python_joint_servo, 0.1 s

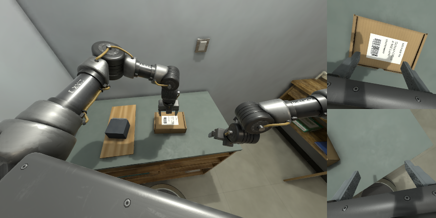R joints 101 26 -126 130 -63 -34 9, 461 -214 146, 38 0 -93, 0 -100 0, 96. L joints 95 10 -111 93 -70 -4 8, 548 96 153, 14 4 -99, 27 -96 0, 88. Torso joints 884. Base. Head 14 49. Camera 125 18 697, 63 16 -76, 25 -97 0
right.servo_j([1.756, 0.459, -2.195, 2.272, -1.105, -0.585, 0.160])
right.gripper.move(0.096)
left.servo_j([1.665, 0.175, -1.940, 1.615, -1.230, -0.070, 0.139])
left.gripper.move(0.088)
torso.move(0.884)
base.move(0.000, 0.000, 0.000)
head.move(0.248, 0.859)

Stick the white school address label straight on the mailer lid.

right.servo_j([1.750, 0.458, -2.196, 2.268, -1.103, -0.590, 0.157])
left.servo_j([1.737, 0.270, -1.952, 1.793, -1.236, -0.058, 0.209])
torso.move(0.887)
head.move(0.246, 0.859)
